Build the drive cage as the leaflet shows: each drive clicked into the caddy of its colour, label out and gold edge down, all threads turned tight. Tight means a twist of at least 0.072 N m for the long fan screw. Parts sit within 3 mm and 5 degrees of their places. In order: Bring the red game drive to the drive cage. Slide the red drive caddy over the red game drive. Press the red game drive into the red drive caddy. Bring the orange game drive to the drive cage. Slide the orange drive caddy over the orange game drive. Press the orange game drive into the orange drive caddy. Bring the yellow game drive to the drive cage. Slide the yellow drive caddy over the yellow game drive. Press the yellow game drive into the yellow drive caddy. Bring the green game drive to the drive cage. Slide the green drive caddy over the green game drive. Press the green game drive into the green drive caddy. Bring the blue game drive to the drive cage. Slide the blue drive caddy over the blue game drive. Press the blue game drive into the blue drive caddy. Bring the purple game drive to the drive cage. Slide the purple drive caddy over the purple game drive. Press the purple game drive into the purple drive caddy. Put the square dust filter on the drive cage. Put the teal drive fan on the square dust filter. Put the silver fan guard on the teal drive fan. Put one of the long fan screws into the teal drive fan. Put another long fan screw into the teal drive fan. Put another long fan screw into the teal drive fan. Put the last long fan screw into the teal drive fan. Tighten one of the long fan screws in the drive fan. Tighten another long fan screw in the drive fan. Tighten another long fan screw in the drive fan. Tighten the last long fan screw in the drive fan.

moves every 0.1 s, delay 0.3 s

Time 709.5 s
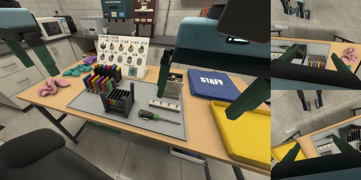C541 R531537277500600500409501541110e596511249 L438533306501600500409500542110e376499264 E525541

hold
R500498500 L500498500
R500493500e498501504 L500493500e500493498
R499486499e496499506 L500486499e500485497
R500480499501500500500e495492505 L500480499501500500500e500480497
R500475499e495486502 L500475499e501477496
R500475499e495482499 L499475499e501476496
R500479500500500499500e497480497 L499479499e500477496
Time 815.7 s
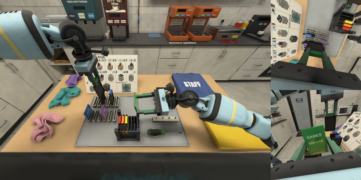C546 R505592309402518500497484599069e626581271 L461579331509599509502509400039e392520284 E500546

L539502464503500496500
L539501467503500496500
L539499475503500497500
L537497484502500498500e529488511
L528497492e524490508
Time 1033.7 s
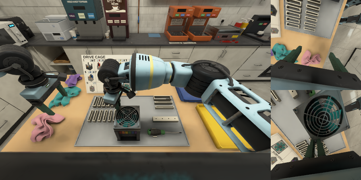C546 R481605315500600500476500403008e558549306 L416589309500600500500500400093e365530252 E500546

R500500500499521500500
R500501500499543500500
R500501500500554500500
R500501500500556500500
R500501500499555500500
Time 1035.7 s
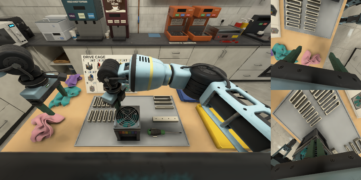C546 R481605315500600500560500580008e557552305 L416589309500600500500500400093e365530252 E500546

R500501500500556500500
R500501500499556500500
R500501500499556500500
R500501500500556500500
R500501500500556500500
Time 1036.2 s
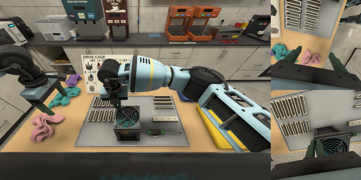C546 R481605315500600500599500486008e557555305 L416589309500600500500500400093e365530252 E500546

R500501500500556500500
R500501500500557500500
R500501500500541500500
R500501500500517500500
R500501500500504500500
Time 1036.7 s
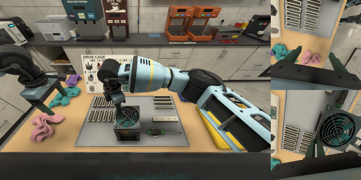C546 R481605315500600500535500406008e557557305 L416589309500600500501500400093e365530252 E500546

hold
R500501500500500500510
R500501500500500500507
R500501499499499500500
R500501500500483500500
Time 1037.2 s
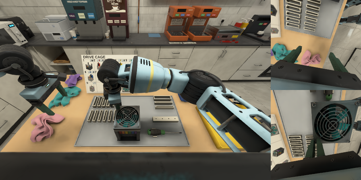C546 R481605315500600500520500402017e557557305 L416589309500600500500500400093e365530252 E500546

R500501500500462500500
R500501501500450500500
R500501502501446500500
R500501501501446500500
R501501501501448500500
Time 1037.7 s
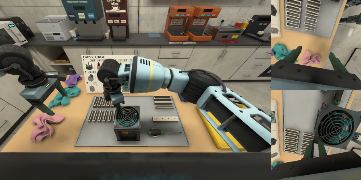C546 R481605315500600499571499430015e557556305 L416589309500600500500500400093e365530252 E500546

R501501501500463500500
R501501501500485500500
hold
hold
R500501501500500500485
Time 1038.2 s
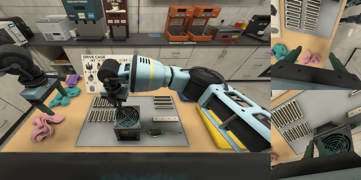C546 R481605315500600499599500486015e557554305 L416589309500600500500500400093e365530252 E500546

hold
hold
hold
R500501501501508500500
R500501501500528500500
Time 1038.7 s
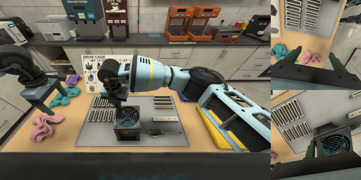C546 R481605315500600499599500487008e557554305 L416589309500600500500500400093e365530252 E500546

R500501501500546500500
R500501500500553500500
R500501500500554500500
R500501500500555500500
R500501500500548500500
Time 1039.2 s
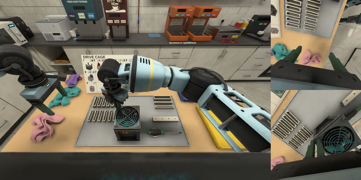C546 R481605315500600500576500435008e557555305 L416589309500600500500500400093e365530252 E500546

R499501500500528501500
hold
R499501500
R499501500500501500500
R499501500500501500512
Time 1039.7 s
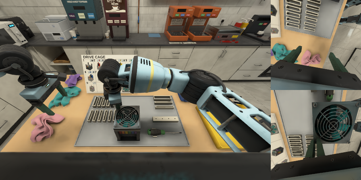C546 R481605315500600500522500402008e557557305 L416589309500600500500500400093e365530252 E500546

hold
hold
hold
R500500498500493500500
R500497498500472500500
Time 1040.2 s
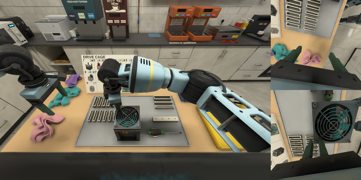C546 R481605315500600500521500402019e557557305 L416589309500600500500500400093e365530252 E500546

R500494499500453500500
R500493499500445500500
R500493498500444500500
R500493497500444500500
R500494494500444500500
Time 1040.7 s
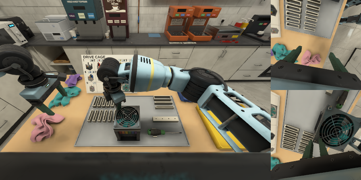C546 R481603314500600500573500432020e557554305 L416589309500600500500500400093e365530252 E500546

R500497489500444500500
R500498484501444500500
R500498482501444500500
R500499482500444500500
R500499482500444499500
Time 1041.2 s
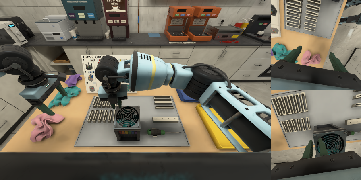C546 R481601309500600500595500532020e558551305 L416589309500600500500500400093e365530252 E500546

R500499482500444499500
R500499482500443500500
R500500483500444500500
R500500483500444500500
R500500484499444500500
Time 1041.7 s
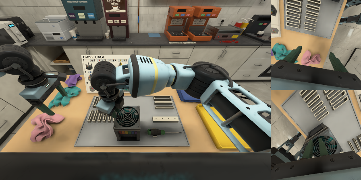C546 R481600299500600500516500599020e558550305 L416589309500600500500500400093e365530252 E500546

R500500486499444499500
R500501489500444500500
R500502493500444500500
R500503495500444500500
R500503495500444500500
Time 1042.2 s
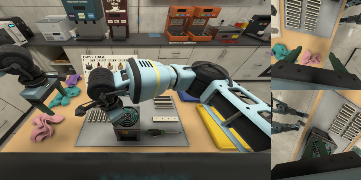C546 R481600291500600500421500561020e557550305 L416589309500600500500500400093e365530252 E500546

R500503495500444500500
R500504497500444500500
R500504498500444499500
R500504499500444499500
R500504500500444500500
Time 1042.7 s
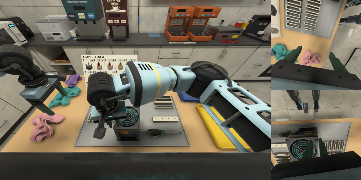C546 R481602289500600500409500459020e557550305 L416589309500600500500500400093e365530252 E500546

R500505500500444500500
R500504500500451500500
R500502500500472500500
hold
hold
